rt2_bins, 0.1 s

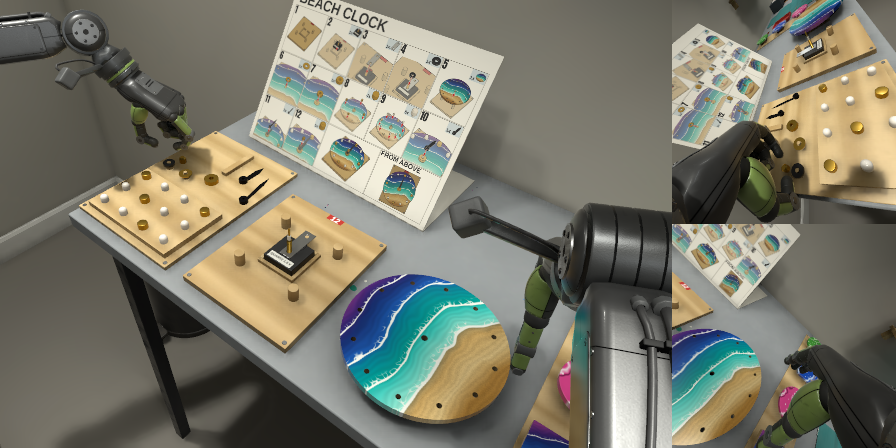R 578 -241 155, -1 0 -100, 91 41 -1, 96, tips 15 -12 123, 21 106 124, 4 106 125, -13 107 122, -28 104 102. L 446 419 38, 1 -1 -100, -69 72 -1, 15, tips 17 -26 106, 17 -68 108, 7 -44 74, -10 -40 66, -21 -39 59. Base. Camera 204 -349 571, 48 56 -68, 79 -61 6

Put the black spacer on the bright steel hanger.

0 128 128 128 128 128 128 0 128 128 128 128 128 128 128 128 128 128 128 128 128 128 128 128 128 128 128 128 128 215 128 128 128 128 128 128 128 128 128 128 128 128 128 128 128 128 128 128
